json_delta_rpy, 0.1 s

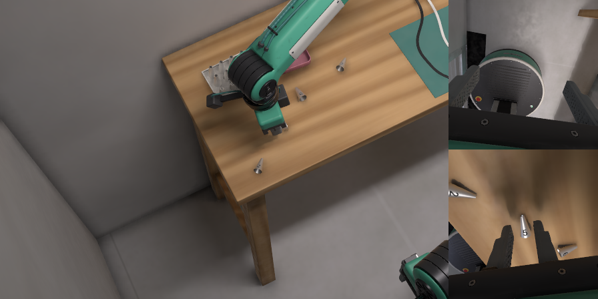R 542 -514 821, -14 2 -99, -17 -99 0, 27. L 499 -37 929, 0 0 -100, 0 -100 0, 110. Camera 817 134 2186, -11 -42 -90, -90 43 -10

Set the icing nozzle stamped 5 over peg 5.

{"right": {"position": {"x": 0.4, "y": -0.3, "z": -6.7}, "rotation": {"roll": -0.2, "pitch": -0.2, "yaw": 0.0}, "grip": 0.22}}
